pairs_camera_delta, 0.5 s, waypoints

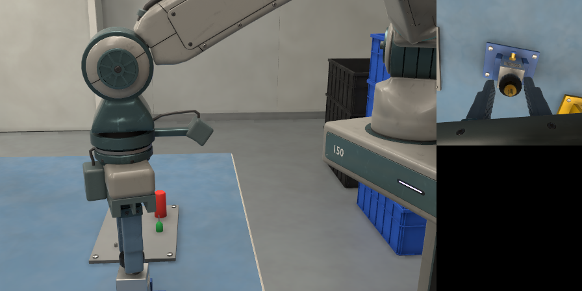R -104 126 585, 0 95 31, 32 29 -90, 38. Camera 395, 0 -95 -31

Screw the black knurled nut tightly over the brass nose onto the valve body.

position x=+1 y=+1 z=+0 rotation rx=-0.2 ry=-51.9 rz=-17.3
